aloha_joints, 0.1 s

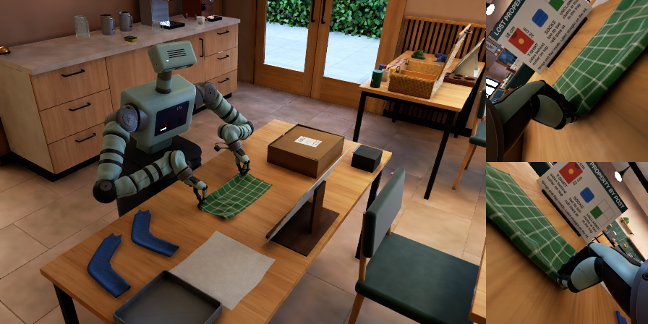R joints 47 54 -54 138 44 -104 104, 452 -133 28, 18 1 -98, 97 15 18, 0, tips 12 29 104, 18 39 104, 3 39 105. L joints 33 43 -38 140 54 -123 105, 426 155 20, 5 0 -100, -100 -2 -5, 0, tips 11 -31 104, 18 -39 104, 4 -38 105. Torso joints 143. Base. Camera 1395 -1038 968, -55 67 -50, 77 64 2
[0.582, 0.756, -0.663, 2.439, 0.942, -2.151, 1.836, 0.00, 0.011, -0.031, 0.104, 0.018, -0.039, 0.104, 0.004, -0.038, 0.105, 0.823, 0.947, -0.935, 2.409, 0.772, -1.808, 1.815, 0.00, 0.012, 0.029, 0.104, 0.018, 0.039, 0.104, 0.003, 0.039, 0.105, 0.143, 0.000, 0.000, 0.000]

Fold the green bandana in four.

[0.582, 0.756, -0.664, 2.439, 0.942, -2.151, 1.836, 0.24, 0.007, -0.010, 0.105, 0.017, -0.047, 0.106, 0.004, -0.047, 0.106, 0.823, 0.947, -0.935, 2.409, 0.772, -1.808, 1.816, 0.00, 0.017, 0.062, 0.087, 0.015, 0.017, 0.090, 0.005, 0.026, 0.097, 0.143, 0.000, 0.000, 0.000]
